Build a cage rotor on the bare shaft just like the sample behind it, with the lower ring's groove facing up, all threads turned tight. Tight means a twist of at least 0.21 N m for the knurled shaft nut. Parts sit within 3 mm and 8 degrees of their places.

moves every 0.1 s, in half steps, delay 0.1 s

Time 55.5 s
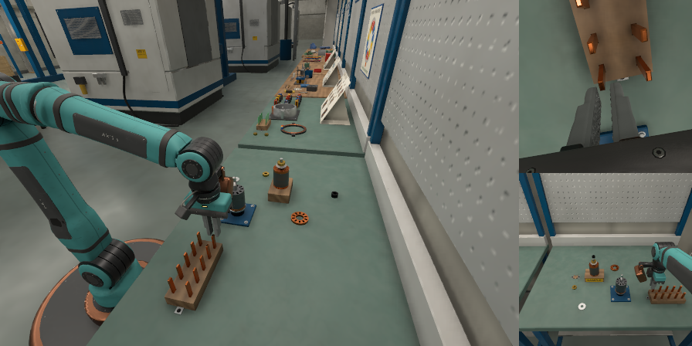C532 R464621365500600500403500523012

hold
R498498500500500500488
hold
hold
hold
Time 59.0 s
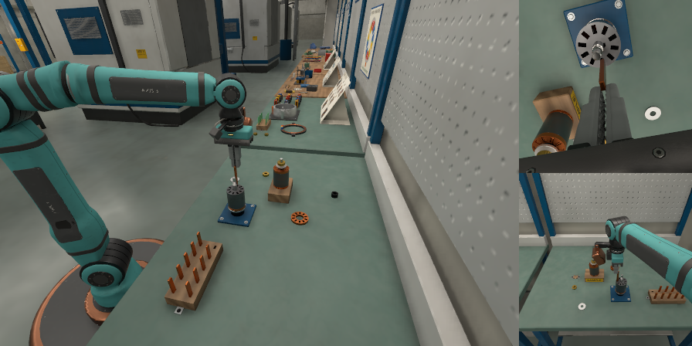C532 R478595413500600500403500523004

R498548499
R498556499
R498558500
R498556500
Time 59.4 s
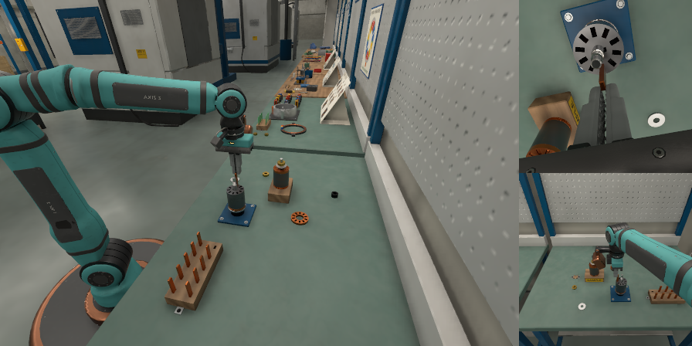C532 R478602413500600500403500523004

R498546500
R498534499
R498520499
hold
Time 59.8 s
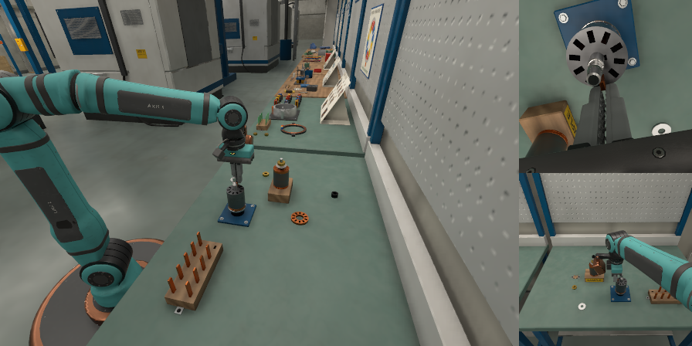C532 R478610413500600500403500523004

hold
hold
R498498500500500500510
R498498500500500500508
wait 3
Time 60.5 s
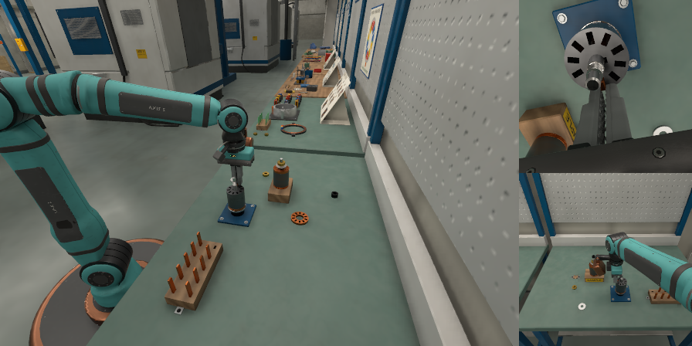C532 R478611413500600500403500523004

hold
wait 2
R496492499
R496462499
R495428495
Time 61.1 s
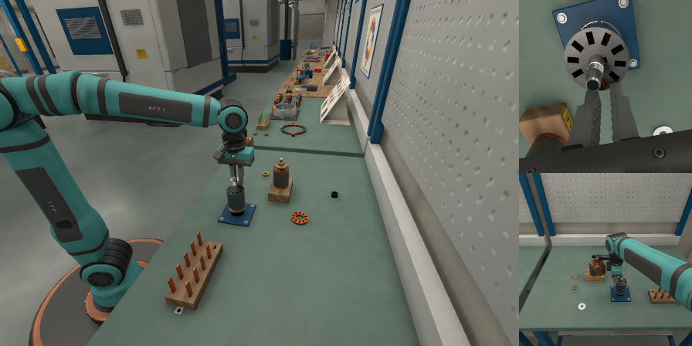C532 R478611413500600500403500523012

R486394477
R474384453
R454412418
R439450391
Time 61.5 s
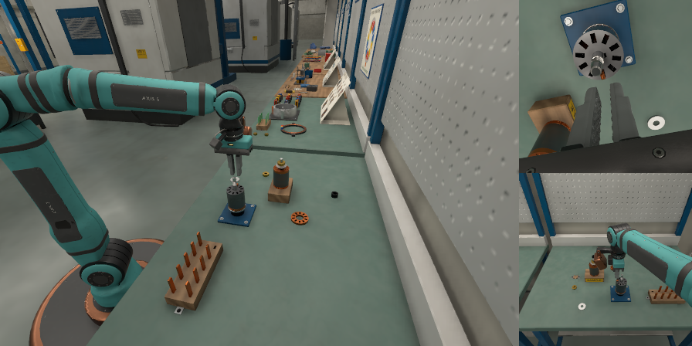C532 R477599411500600500403500523012

R431492373
R427518365
R425536366
R428546369
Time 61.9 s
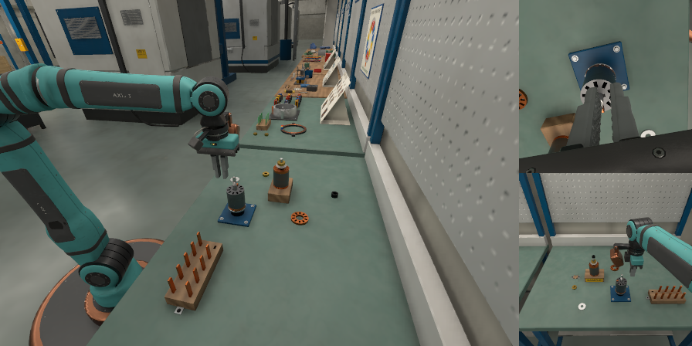C532 R467594393500600501403500523012

R435562382
R445582398
R458600426
R471608449
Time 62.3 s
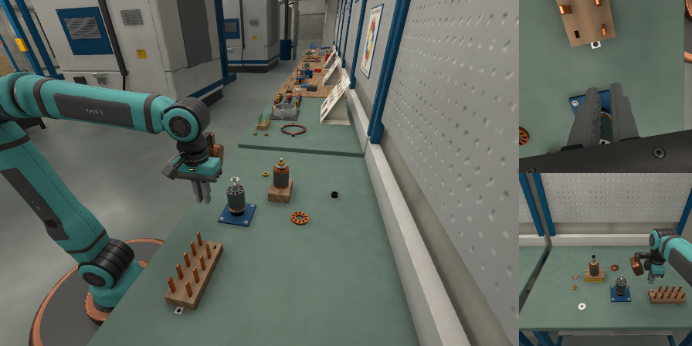C532 R457602374500600501403500523012

R483596473
R491576488
R495546497
hold
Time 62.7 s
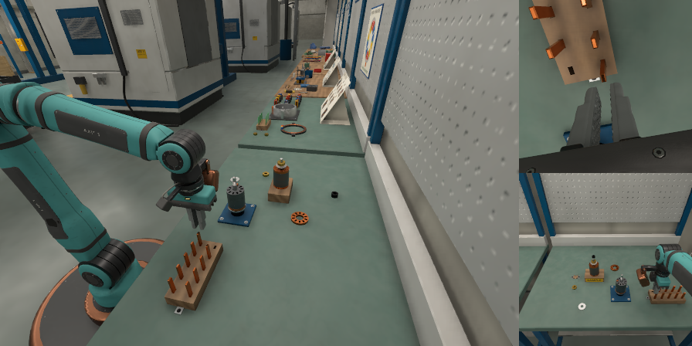C532 R454618368500600500403500523012

hold
R498500500
hold
hold
R498498500500500498488
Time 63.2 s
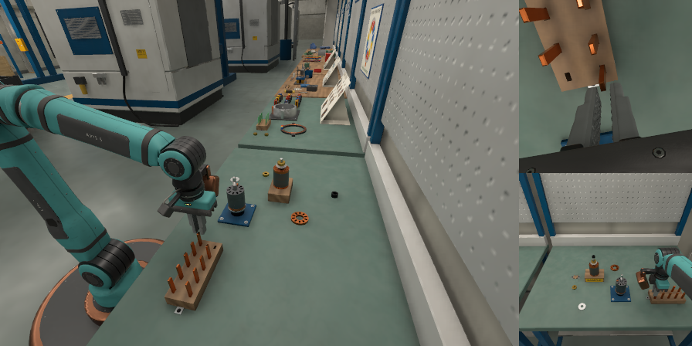C532 R454621368500600500403500523012

hold
hold
R498498500500500500500
R500480500
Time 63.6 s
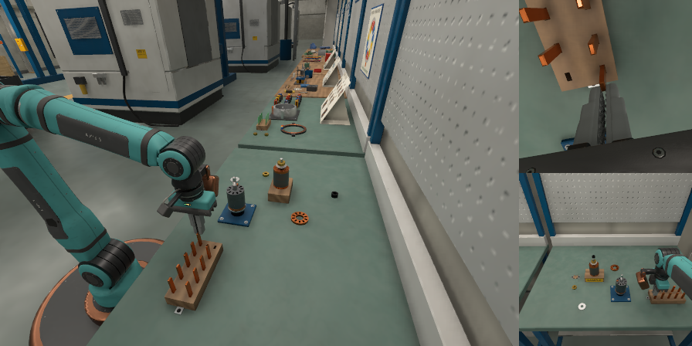C532 R454621368500600500403500523004

R500448500
R502414508500494500500
R506392523500482500500
R514394550500460500500
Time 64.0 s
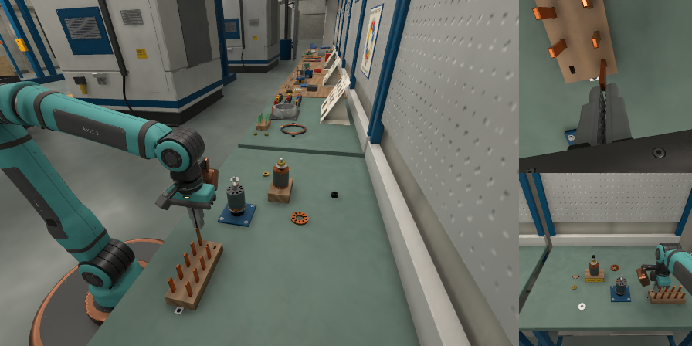C532 R454613368500600500402500522004

R525412579500434500500
R532432600500416500500
R538446612500404500500
R538450616500402500500
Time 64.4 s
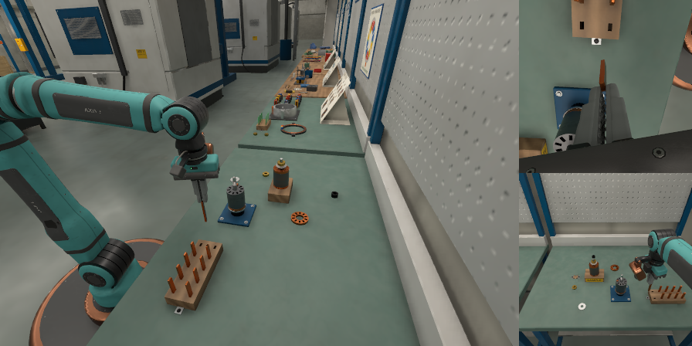C532 R458600379500600499401500489004

R540452617502400500500
R540452616502400501500
R540452612502402501500
R536466598502414501500
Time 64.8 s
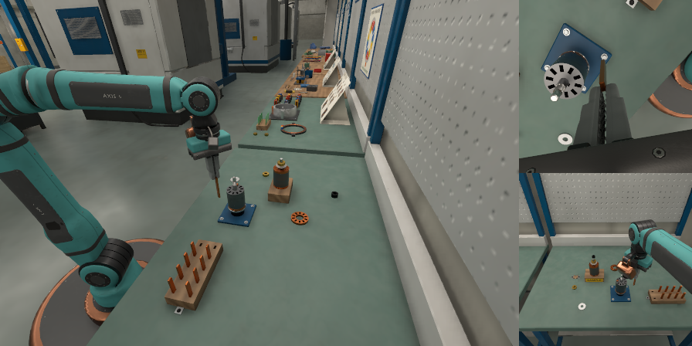C532 R464592397500600500420500440004

R528490575502434501500
R516506548500458500500
R508510524500478500500
hold
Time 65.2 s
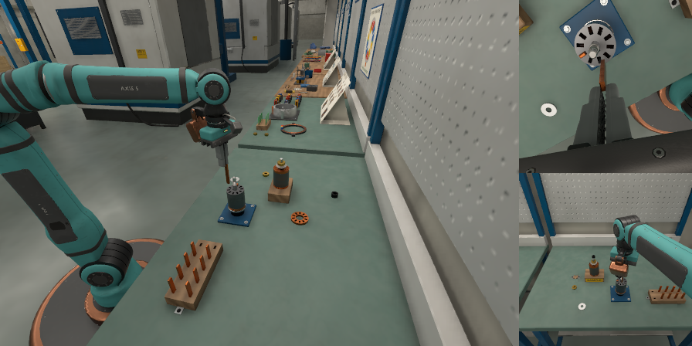C532 R469590409500600500446500416004

hold
hold
R498510501
R498522501
R498528501
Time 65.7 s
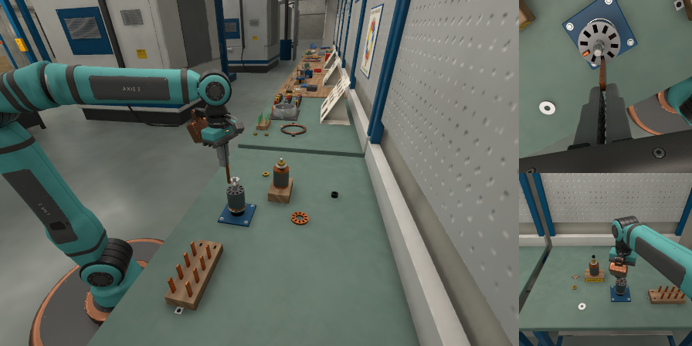C532 R469591409500600500448500415004

R497528499
R497532499
R497540499502498499500
R497550499
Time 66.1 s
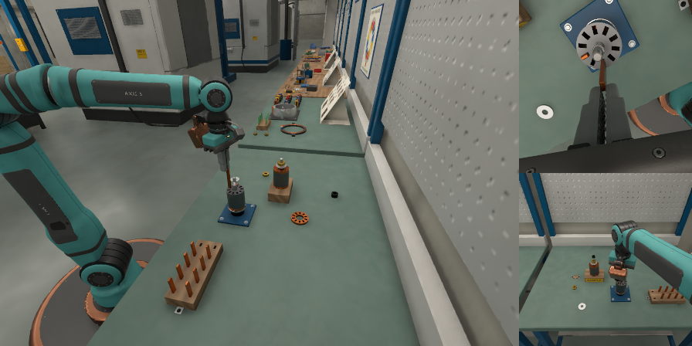C532 R469596409500600500448500415004

R497556499
R498558501500500500500
R498556501
R498546501
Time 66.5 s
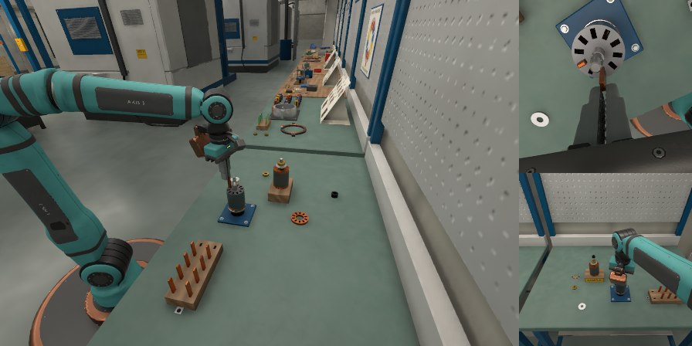C532 R469604409500600500449500414004

R497534499
R497520499
hold
hold
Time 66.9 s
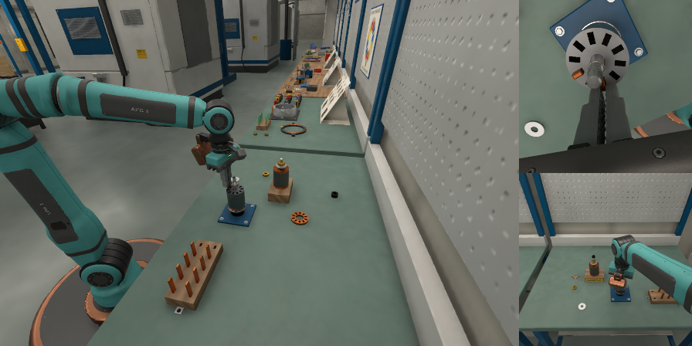C532 R469611409500600500448500414004

hold
hold
R497498499500500500510
R497498499500500500508
hold
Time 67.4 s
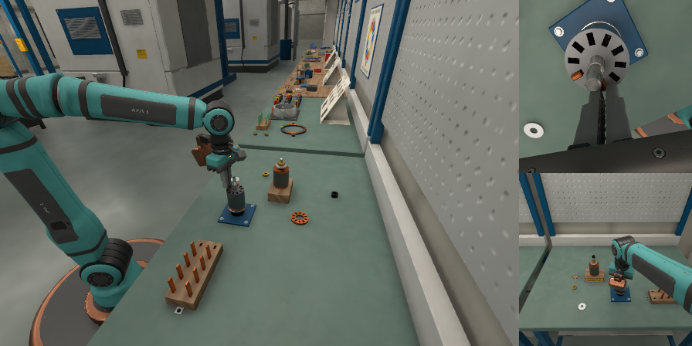C532 R469611409500600500448500414012

hold
R489480502500502500500
R474450504500506500500
R460430480500524500500
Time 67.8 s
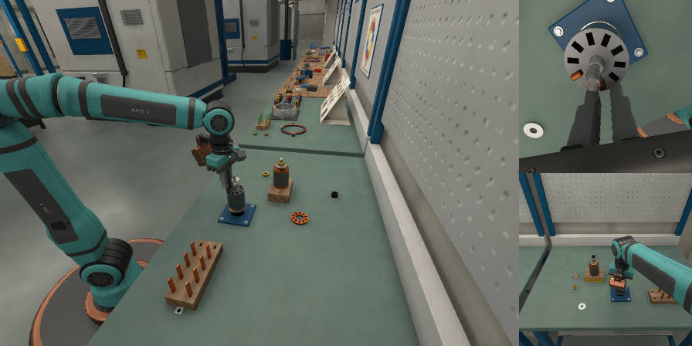C532 R469611409500600500448500414012

R453430435500550500500
R461458387500574500500
R475494356500588500500
R485524342500594500500
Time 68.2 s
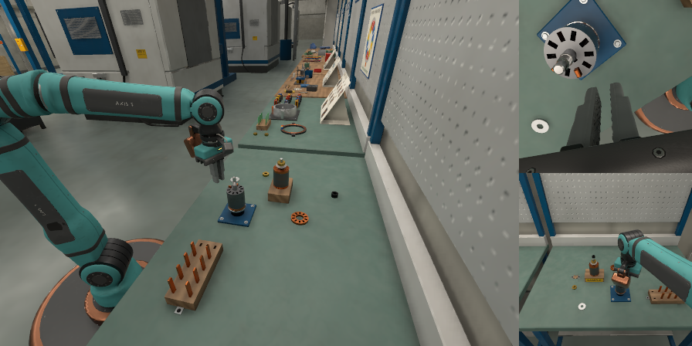C532 R463602402500600500432500427012

R494540337498596499500
R495546336498596499500
R495548335497594501500
R495550343497590501500
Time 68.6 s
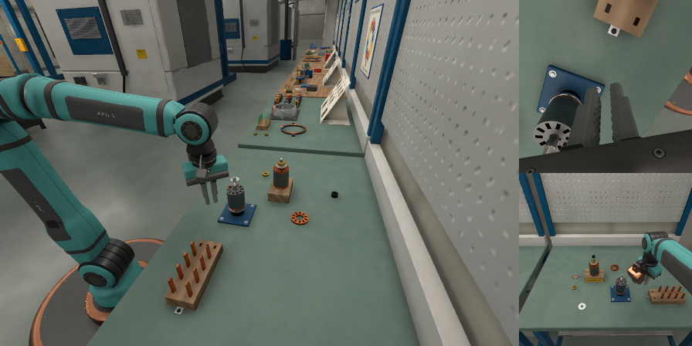C532 R462606378500600501405501469012

R496556354498584502500
R496558385498566500500
R495560426498542500500
R497550462498522498500
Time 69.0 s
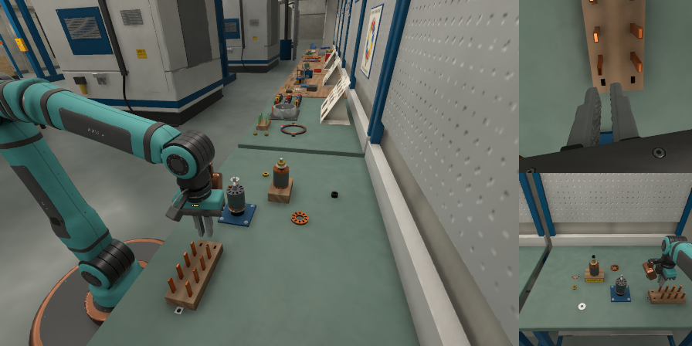C532 R461614355500600501401500514012

hold
R497514497
R498502500498500500500
hold
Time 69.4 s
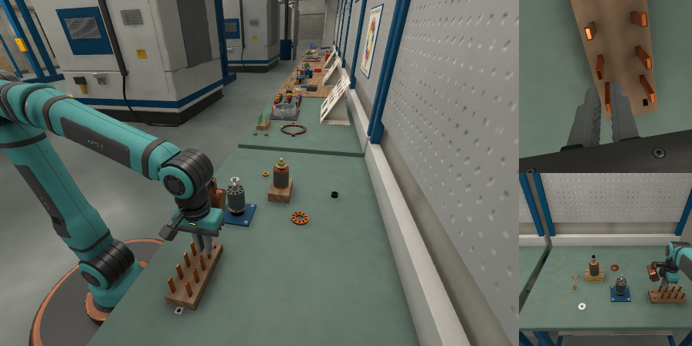C532 R461621351500600501403500524012

hold
R500498500500500500488
hold
hold
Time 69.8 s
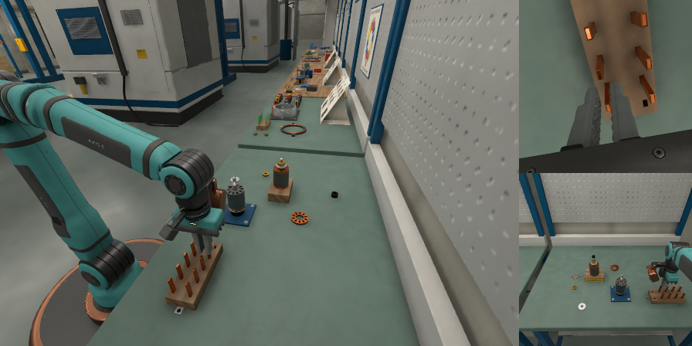C532 R461621351500600500403500523006

hold
R498492500
R498460500
R499422504500502500500
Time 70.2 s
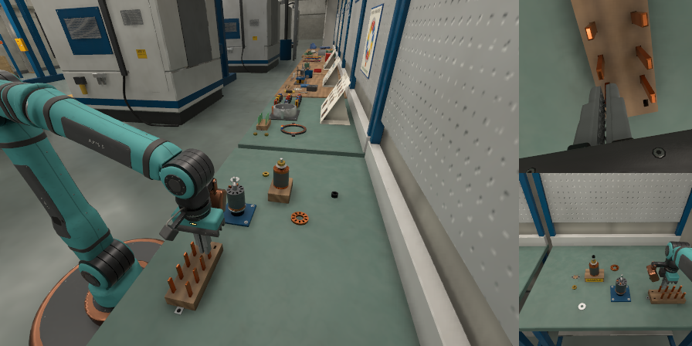C532 R461621351500600500403500523004

R503394528500510500500
R508388560500522500500
R515406601500536500500
R521426633500548500500
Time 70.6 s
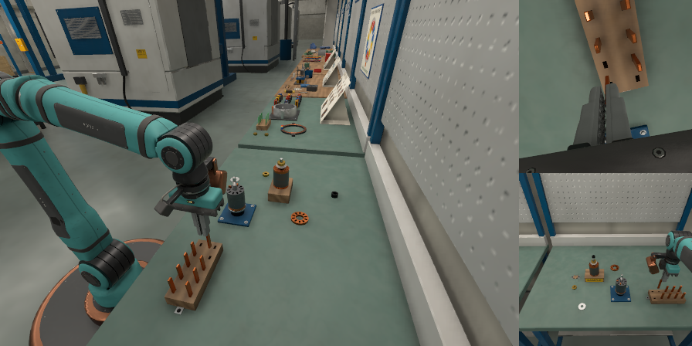C532 R462606355500600500404500530004

R524442652502554499500
R526450662502558499500
R527452664502558499500
R525458658502556499500
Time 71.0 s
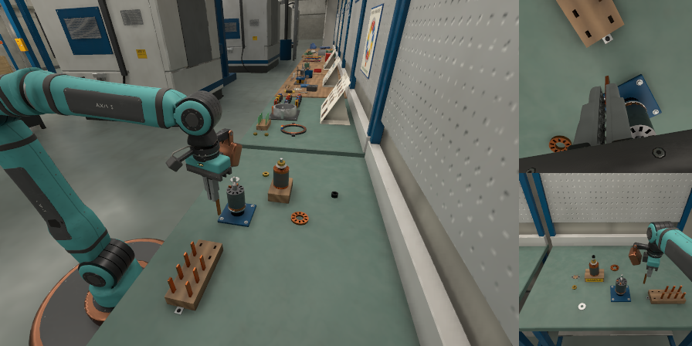C532 R466596378500600499417500555004

R520476631502546499500
R513498596503534500500
R507508557503520500500
hold
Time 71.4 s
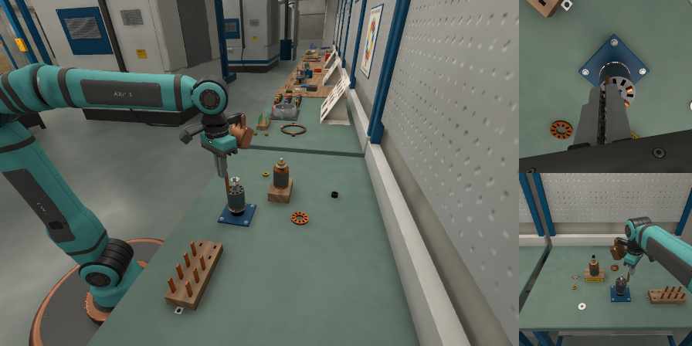C532 R469593398500600499432500574004

hold
hold
hold
R497506500
R497514500501500498500
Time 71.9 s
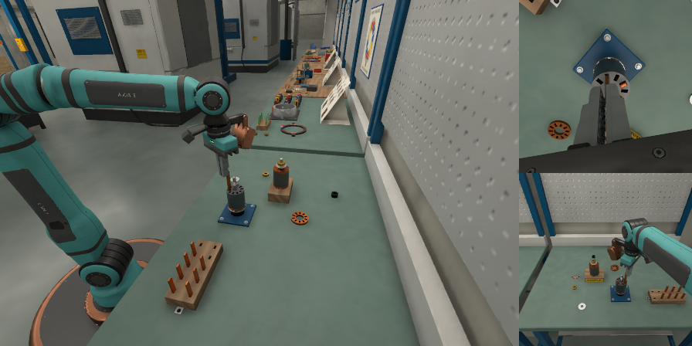C532 R470594400500600500434500575004

R497528500
R498538499
R498548499
R498556499
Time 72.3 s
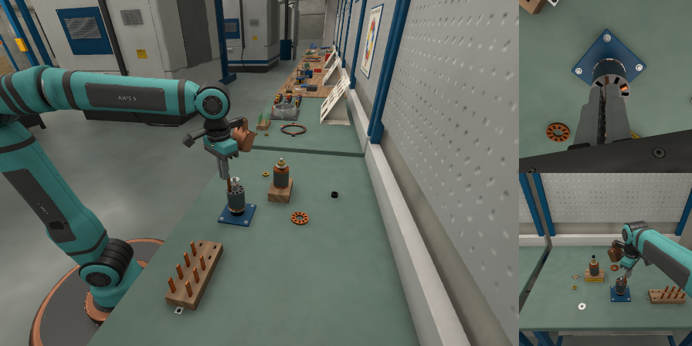C532 R470597400500600501434500575004

R499558502
R497558500
R497548500
R497536500
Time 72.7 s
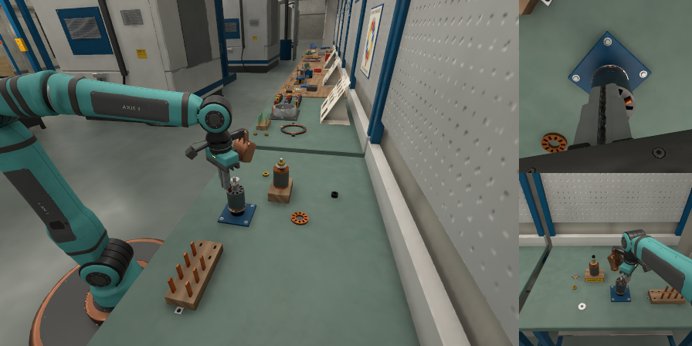C532 R470607400500600501434500575004

R497520500
hold
hold
hold
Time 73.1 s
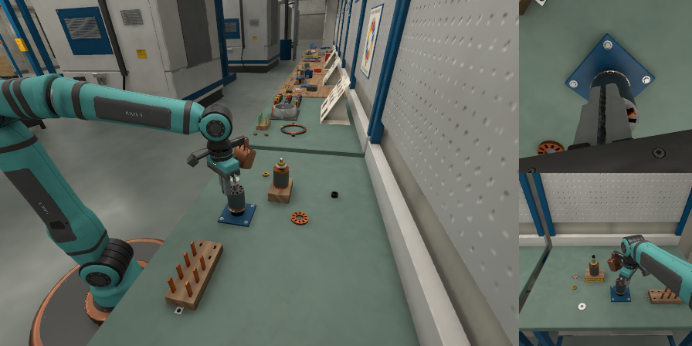C532 R470612400500600501434500575004

R498500499500500500510
R498500499500500500508
hold
R499498502
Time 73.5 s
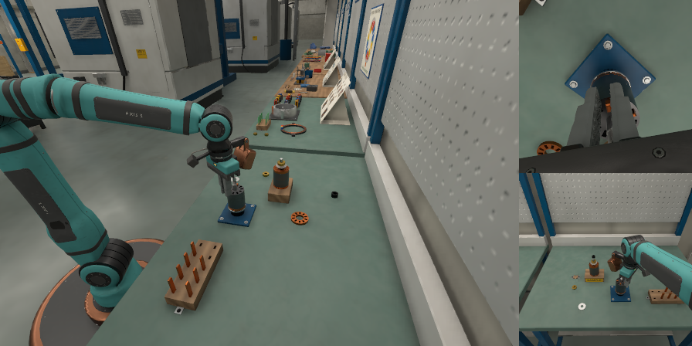C532 R470612400501600501434500575012

R494496498
R477490477500496500500
R457486449500492500500
R441486416498480499500
R435492390499468499500
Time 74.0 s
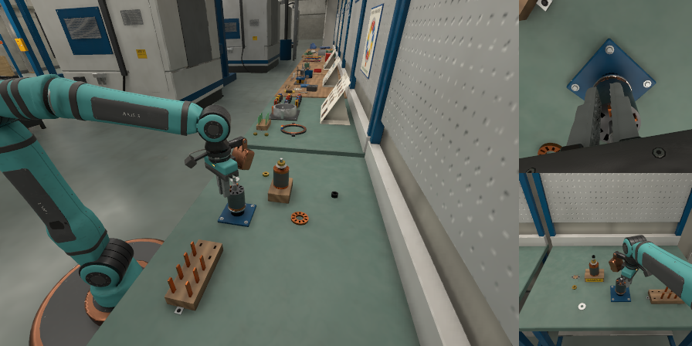C532 R468611397500600501433500574012

R439502372499454499500
R445510361499444501500
R451516357498438501500
R454520357497438502500
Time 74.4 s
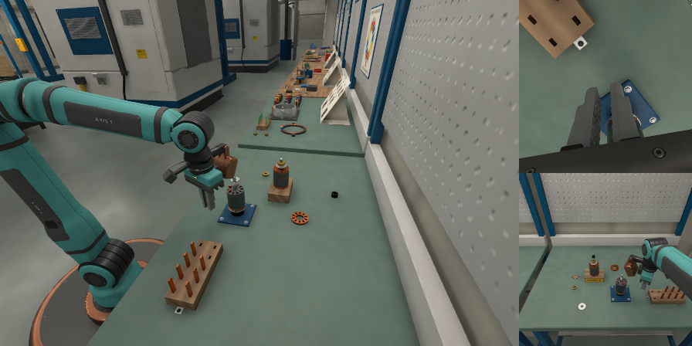C532 R458611379501600501420500559012

R460528370498442501500
R465536390496450502500
R476544425498466501500
R486546458
